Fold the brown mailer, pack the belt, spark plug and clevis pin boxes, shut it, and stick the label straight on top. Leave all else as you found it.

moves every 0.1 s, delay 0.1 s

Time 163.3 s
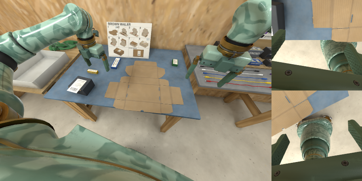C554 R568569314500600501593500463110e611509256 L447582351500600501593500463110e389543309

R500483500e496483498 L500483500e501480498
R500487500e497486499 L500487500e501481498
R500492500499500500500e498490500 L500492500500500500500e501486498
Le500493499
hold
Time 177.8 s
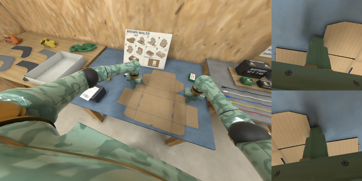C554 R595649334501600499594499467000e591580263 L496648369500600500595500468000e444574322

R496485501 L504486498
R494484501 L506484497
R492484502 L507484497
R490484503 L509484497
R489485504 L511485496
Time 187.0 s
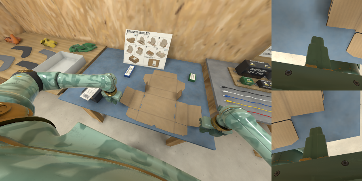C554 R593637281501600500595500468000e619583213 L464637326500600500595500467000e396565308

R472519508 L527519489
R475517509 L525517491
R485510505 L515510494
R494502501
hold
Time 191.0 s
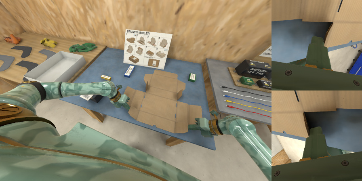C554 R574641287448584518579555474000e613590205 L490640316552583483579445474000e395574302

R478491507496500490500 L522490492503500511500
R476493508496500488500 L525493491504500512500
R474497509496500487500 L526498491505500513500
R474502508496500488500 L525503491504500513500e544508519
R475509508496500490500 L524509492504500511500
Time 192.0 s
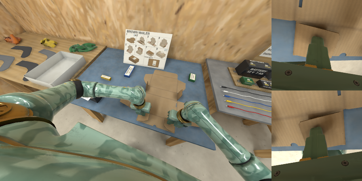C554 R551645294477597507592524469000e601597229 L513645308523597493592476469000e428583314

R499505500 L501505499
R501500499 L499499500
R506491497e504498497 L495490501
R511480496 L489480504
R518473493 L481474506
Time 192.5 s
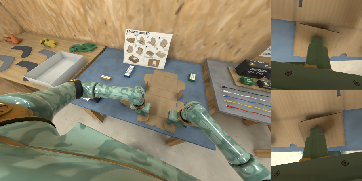C554 R552644294477597507592524469000e601598228 L512643308523597493592476469000e428584313

R525471491500500499500 L475472508500500501500
R528470490499500497500 L473469510500500503500
R527469491498499495500 L473469509501500505500
R517480494 L483481506501500504500
R505493497499500499500 L494494502
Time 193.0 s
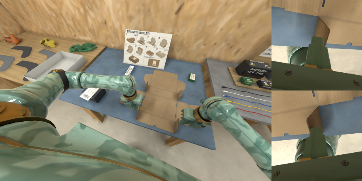C554 R565629290482598507593519470000e613587226 L499628313519598494593480468000e416573317

R501499499
hold
R500500500
hold
hold
R500500500
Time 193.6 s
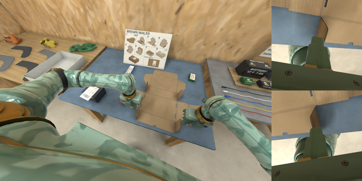C554 R565628289482598506593519469000e614586226 L499627313518598494593481468000e416571318

hold
R500500500
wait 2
R495494501501492499500 L508494497502507500500
R490490503502484497500 L515490496503515501540
R486491502502482497500e493502515 L516491499504518501540
R484494501502482497500 L515493504503518500540
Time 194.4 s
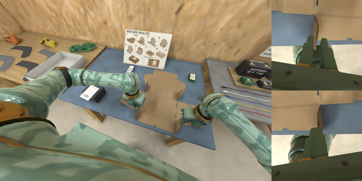C554 R563626290484599505597517484000e614585229 L503625312517598494587483455028e420571320

R480498499501481497500 L513496508503519499540
R479501498500482496500 L512499512503518499537
R478502498500482496500 L512499514504518500500
R478502498501482496500 L512499514504518500500
R478503497501482497500 L512500513503518499500
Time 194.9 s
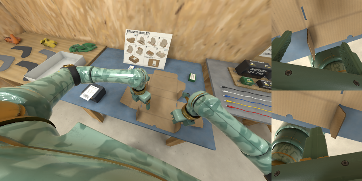C554 R551626290489599502598510520000e608587238 L510623318515599495566486426090e428570322

R478502498500482497500e484506515 L511500513503518499500
R478502498500482496500 L511500513503518500500
R477503498501482496500 L512500514503518500500
R477503498501482496500 L512500514504518499500
R478503498500482497500 L511502513504518499500
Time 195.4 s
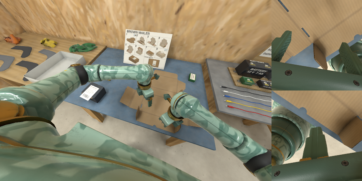C554 R540627289495600500587504549000e599589247 L516624325513599494539490409090e436570323

R479506498500482498500 L510508512503518499500
R479511499501482498500e478512504 L509514511503517499500
R479516499501481499500e476516498 L508519510503518499500
R480520499500481499500e477517494 L507523510503518499500
R481523500500482500500 L507526510503518498500
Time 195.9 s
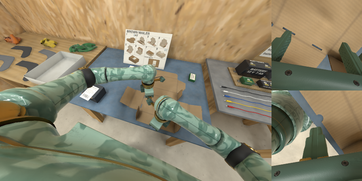C554 R528634288500600500561500579000e589594251 L522631332513599495501495400090e442573322

R481524500501482500500 L506526510504518498500
R481524500501481500500 L506526509504518499500
R482523500501483500500 L506525508503517499500
R489518501501490501500 L504520506502510499500
R497512501 L501514502
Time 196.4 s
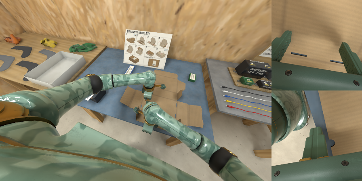C554 R518647288501600500532500595000e577601247 L525645337513599495469499405090e449580318

R500508500 L500510500
R500506500500500500500 L500507499
R500504500
L500507499
hold
hold
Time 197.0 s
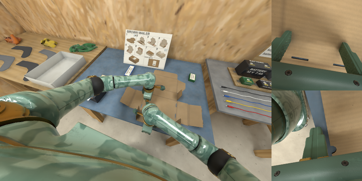C554 R517650289500600500531500595000e576602247 L525648338513599496468500405090e450581318

R501501502
R502500505
R504499509
R504499510
R502496506
R501491504501500500500
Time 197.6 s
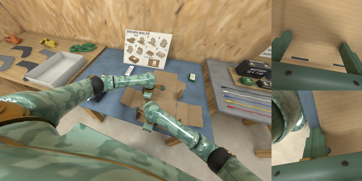C554 R518650291500600500531500595000e576602248 L525648338513599496468500405090e450581317

R502487506
R503485507
R504483510
R504482511
R503484502e503496504
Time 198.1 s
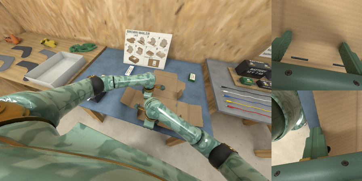C554 R519643293500600499531501595000e577599251 L525647338513599496468500405089e450581318

R504488493502500499500e506500497
R515493493507500498500
R528496501513500496540
R535499507515500495540
R533502508514500495540
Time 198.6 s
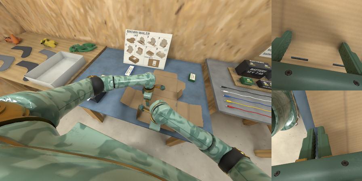C554 R528638292504599513531486594022e584599248 L525648338513599496468500405089e450581317

R524508505514501495528
R513514501512501495500
R506515500508500497500
R503513502
R502509506
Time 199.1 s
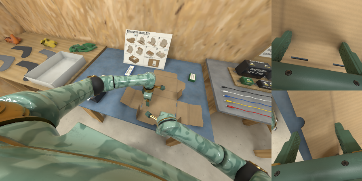C554 R537644294511594533529465589065e592600238 L525648338513599496468500405089e450581317

R503504509
R503501509
R503498508
R502495507
R501492505
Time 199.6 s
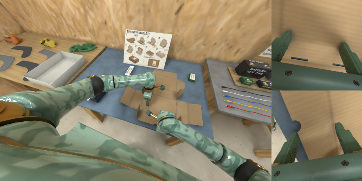C554 R538645297511594532529466590066e592599239 L525647339513599496468500405089e450581318

R501490506
R503488508
R504485512
R504485514501500500494
R504486515
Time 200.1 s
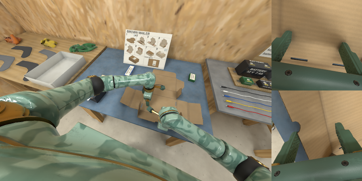C554 R539639300511594532529467590066e592598242 L525647338513599496469500405089e450581318

R504489515501501500479
R504494513497501501500
R500501499500500500479 L501500501
hold
hold
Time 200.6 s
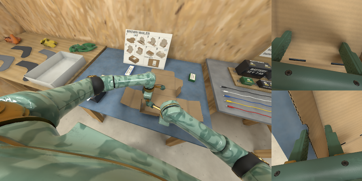C554 R540637302510595531528468590030e592596244 L525647338513599495469500405089e450581317

L499501499
hold
hold
L499503499
L499506499
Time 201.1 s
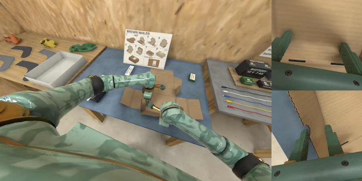C554 R540636303510594531529467590030e592596244 L525647338513599496468500405089e450581317

R501501501504496499500 L499506499
R503503502510491498500
R505504503513492497500
R506505504513497497500
R507507505512500497500
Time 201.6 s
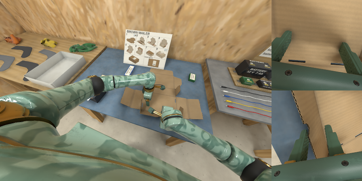C554 R541638303510589545519454586030e596596240 L526648339514599496469500405089e450581317

R507509506510500497500
R505511507506500498500
R503510508503500500500
R501506506 L499506499499500500500
hold
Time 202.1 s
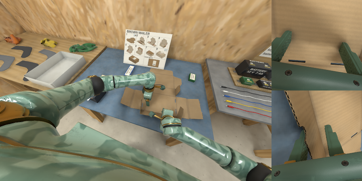C554 R544643306512582556518443580030e598597237 L526647339514599496469500405089e451581317

hold
R500500501500500500482
hold
R500501501
hold
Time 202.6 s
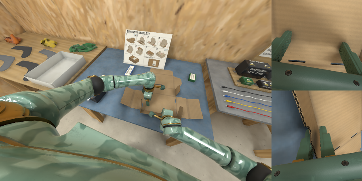C554 R544643307512582557517442580013e598596237 L526648339514599495469500405089e451581317

R500500501
R500500501499500500487
hold
hold
R500500501
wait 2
L499500499
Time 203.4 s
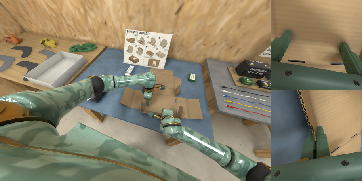C554 R544643307512582556517442580003e598596237 L526648339514599495469500405089e451581317

R500500501499501501500 L499494500499499500500
R498498501493502502500 L499492504500495500500
R494496499487502504500 L498493506500492500500
R493497498484502505500 L498496503
R494498498483503505500 L498498500500500500500
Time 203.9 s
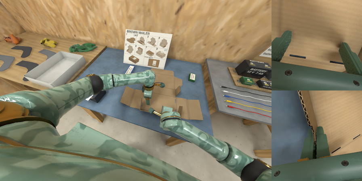C554 R543642307511588546520453586003e596596239 L525645340514599496476499403090e449580318

R494499499484504505500 L498500498500503501500
R495499499484504505500 L497500497500504501500
R495499499484504505500 L498500496500504500500
R495499499484504506500 L498500496500504500500
R495500499484504506500 L498500497500504500500
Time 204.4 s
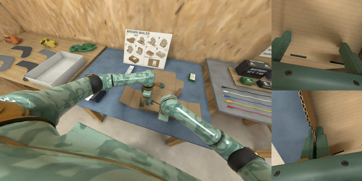C554 R540641307506598520528479594003e590595248 L524645339513599495471499404090e449580318

R495500499485503505500 L498500497500503500500
R497500499491502504500 L499500498500502500500
R499501499
R500503499
R500504499
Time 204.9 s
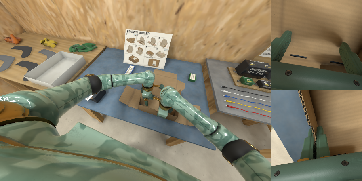C554 R538641306500600500533499594003e588592253 L523645338513599495466499406090e448580318

R499504499
hold
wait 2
L499479507501499502500
L499460516502499505500
L499456526502499506500
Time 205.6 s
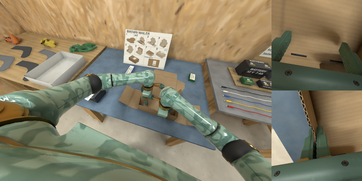C554 R538642306500600501533499594003e587593254 L523641339512599496467500406090e448578319

L498463533501500505500
L494473542501500505500
L490487546502500505500
L491506539502500503500
L493522530502500502500
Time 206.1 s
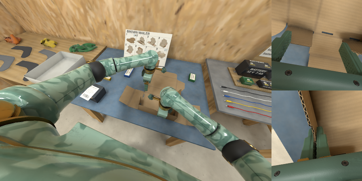C554 R538642306500600501533499594003e587593254 L520625358502600498467499405090e455566325

L496536516
L498541505
L499531500
L499516498
L499506496
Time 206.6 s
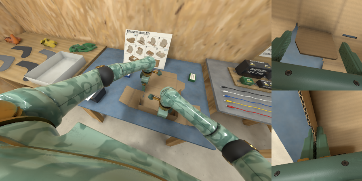C554 R538642306500600501533499594003e587593254 L518641366500600499468499405090e464570321

L498500494
L498493494
L498487495
L497485492
L496485488499500501497
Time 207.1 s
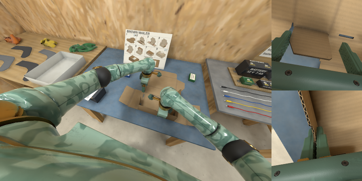C554 R538642306500600501533499594003e587593253 L517639363500600500468500405090e459571322

L495486486
L494487484499500500497
L494490481
L494493480498500501497
L495495480
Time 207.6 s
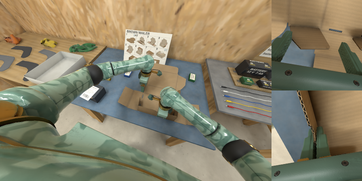C554 R538642306499600499531501595003e587593254 L515631357501600502468502405088e450570324

L495497481
L496500487
hold
hold
hold
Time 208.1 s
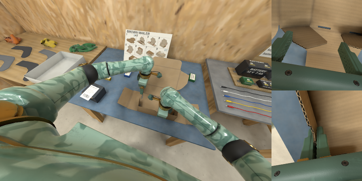C554 R538642306499600499531501595003e588593254 L513628351500600502468502405086e445570324

L495504486497499500504
L489504475497497500500
L486505470497497501500
L487507472497497501500
L491508478
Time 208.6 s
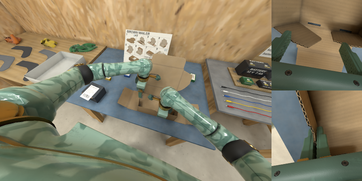C554 R538642306499600499531501595003e588593254 L510628343500600502471502404090e439570324

L495508486497499501497
L497507491
L498507495498500500492
L499507497
L499506498
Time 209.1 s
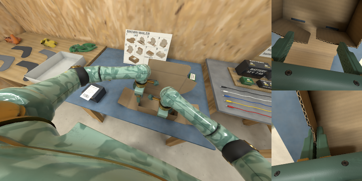C554 R538642306499600500531500595003e587593254 L507630336500600501472501404081e435572323

hold
hold
L500505499500499500500
L500505499503500500497
L500505499503500499497
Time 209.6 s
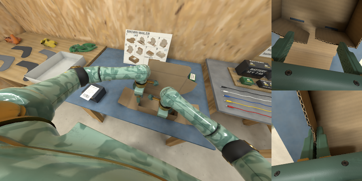C554 R538642306499600500531500595003e588593254 L507630336501600501473501404081e435572323

L500505500
hold
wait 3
L499505499501500501497
L499506499500500501500
L499506498499500500496
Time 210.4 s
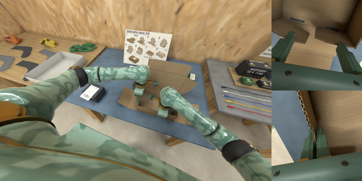C554 R538642306499600500531501595003e587593254 L507630335501600503472503404078e435572323

hold
hold
hold
hold
L503501513499501501504
L507496525498502502509
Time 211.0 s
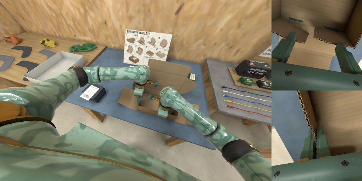C554 R538642306499600500531501595003e587593254 L507630335501600502472502404074e434572323

L509496527498501501500
L509500523499500500515
L507505521
L507509520499500501521
L506514518
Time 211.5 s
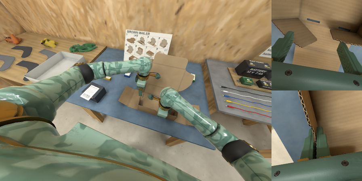C554 R538642307500600501533499595003e588593254 L511627348500600501471501404088e442569325

L505510520499500499504
L503510519500500499500
L502512517
L502508511
hold
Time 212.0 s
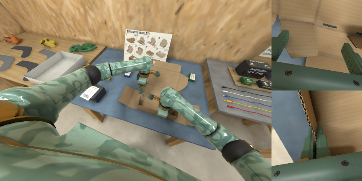C554 R538642306500600501533500595003e587593254 L512634357500600499471499404098e449571324

hold
L500500500
hold
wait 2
L501501500
hold
